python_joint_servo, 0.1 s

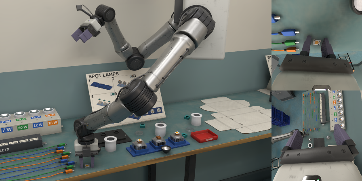R joints 45 4 -31 114 28 -94 19, 555 7 493, 63 50 -60, 56 -82 -10, 94. L joints 42 41 -82 75 59 -59 -36, 468 305 12, 0 0 -100, -97 -24 0, 33. Torso joints 533. Base. Camera 168 1526 746, 8 -95 -31, -100 -8 1
right.servo_j([0.777, 0.066, -0.536, 1.991, 0.482, -1.634, 0.328])
right.gripper.move(0.094)
left.servo_j([0.730, 0.718, -1.428, 1.307, 1.026, -1.024, -0.629])
left.gripper.move(0.033)
torso.move(0.533)
base.move(0.000, 0.000, 0.000)

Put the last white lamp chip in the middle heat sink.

left.servo_j([0.730, 0.717, -1.430, 1.304, 1.026, -1.020, -0.639])
left.gripper.move(0.016)
